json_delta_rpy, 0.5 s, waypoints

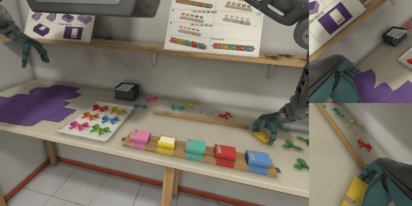R 352 -566 15, 0 -1 -100, 81 58 0, 69, tips 15 4 124, 24 88 126, 6 89 125, -10 40 66. L 145 475 248, 1 -1 -100, -100 2 -1, 96, tips 15 12 123, 21 -106 124, 4 -106 125, -13 -107 122. Base. Camera -491 -363 476, 85 32 -41, 37 -93 5

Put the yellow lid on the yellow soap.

{"right": {"position": {"x": -24.1, "y": 37.5, "z": 23.4}, "rotation": {"roll": 0.4, "pitch": -0.1, "yaw": -12.0}, "grip": 0.53, "thumb": {"thumb_x": 1.0, "thumb_y": 21.6, "thumb_z": -0.9}, "index": {"index_x": -1.0, "index_y": -8.6, "index_z": -0.1}, "middle": {"middle_x": 0.0, "middle_y": -11.6, "middle_z": -1.4}, "ring": {"ring_x": 0.0, "ring_y": 0.0, "ring_z": -5.5}}, "left": {"rotation": {"roll": 0.0, "pitch": 0.2, "yaw": 0.0}}, "base": {"forward": -0.6, "left": 0.0, "turn_left": 0.0}}
